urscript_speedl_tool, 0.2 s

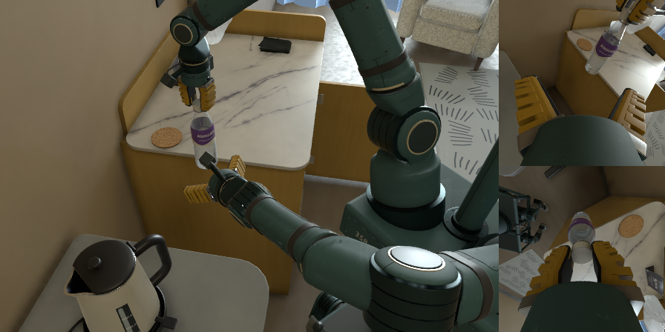R -126 595 839, 0 100 0, -88 0 48, 27. L -82 657 640, -44 43 79, 80 -20 56, 87. Camera 849, 0 70 72, 100 0 0

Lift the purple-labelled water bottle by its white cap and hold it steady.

speedl(in_tool([0.077, -0.023, -0.002, 0.00, 0.00, 0.63]), a=5) # right
rq_move(235) # right
speedl(in_tool([-0.008, 0.016, 0.166, -0.40, 0.28, 0.55]), a=5) # left
rq_move(1) # left
